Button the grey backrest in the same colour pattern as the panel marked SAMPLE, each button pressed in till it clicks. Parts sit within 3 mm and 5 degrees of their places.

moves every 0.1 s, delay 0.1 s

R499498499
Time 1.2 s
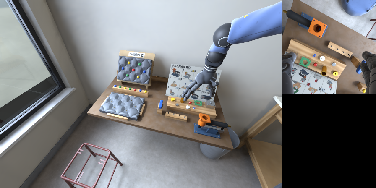C541 R587620386500600500401500488152t500408677i515590678m485590678e647475313 E493541

E490502
E468505
E443509
E431511
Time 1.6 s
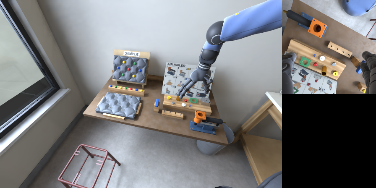C542 R570620395500600500403500477152t500408677i515590678m485590678e637475329 E487542

E442510
hold
hold
hold
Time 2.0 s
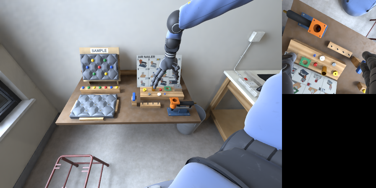C544 R537619406500600500409500458152t500408677i515590678m485590678e615474355 E475544

hold
hold
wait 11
R500499498500517500500t500508500i500492500m500492500
R500499498500533500500t500512500i500488500m500488500
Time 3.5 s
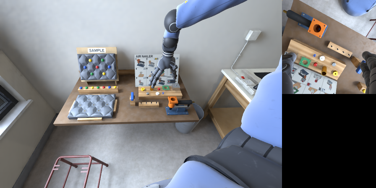C544 R536619406500600500406500467152t500410677i515588679m485588679e615475355 E475544

R499499499500539500500t500511500i500489500m500489500
R499498499500539500500t500509499i500490499m500490499
R499499498500540499500t500507499i500489499m500489499
R499499498500539499500t500506500i500489500m500489500
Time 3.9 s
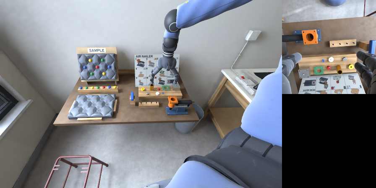C544 R536619406500600500402500518129t500423677i515574678m485574678e617478356 E475544

R499498498500539500500t500506500i500488500m500488500
R500498498500537500500t500507500i500488500m500488500
R500498499500523500500t500508500i500488500m500488500
Rt500508500i500488500m500488500
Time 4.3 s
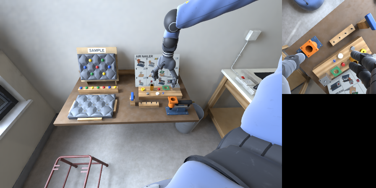C544 R536619406500600500426500567106t500431677i515559678m485559678e619481357 E475544

Rt500509500i500488499m500488499
R499499498t500509500i500488494m500488494
Rt500510500i500488488m500488488
Rt500510500i500487484m500487484
